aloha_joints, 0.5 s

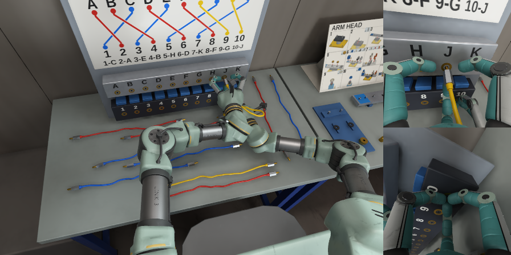R joints 59 38 -86 94 -16 -60 -53, 704 -180 921, 99 12 -7, -8 10 -99, 5, tips 0 -11 132, 9 5 132, -9 5 133. L joints 84 -3 -104 80 23 -90 -103, 694 -132 1045, 99 -15 -6, -9 -81 58, 42, tips 0 29 132, 25 -15 133, -25 -14 133. Torso joints 353. Base. Camera 74 168 1698, 55 -16 -82, -23 -97 3
[1.471, -0.051, -1.817, 1.404, 0.397, -1.578, -1.805, 0.30, 0.000, 0.029, 0.132, 0.025, -0.015, 0.133, -0.025, -0.014, 0.133, 1.023, 0.666, -1.507, 1.639, -0.283, -1.056, -0.926, 0.03, 0.000, -0.011, 0.132, 0.009, 0.005, 0.132, -0.009, 0.005, 0.133, 0.353, 0.000, 0.000, 0.000]

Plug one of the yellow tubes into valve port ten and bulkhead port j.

[1.471, -0.052, -1.816, 1.407, 0.398, -1.582, -1.805, 0.30, 0.000, 0.029, 0.132, 0.025, -0.014, 0.132, -0.025, -0.015, 0.132, 1.023, 0.666, -1.507, 1.641, -0.279, -1.057, -0.929, 0.04, 0.000, -0.011, 0.133, 0.009, 0.005, 0.133, -0.010, 0.005, 0.133, 0.353, 0.000, 0.000, 0.000]
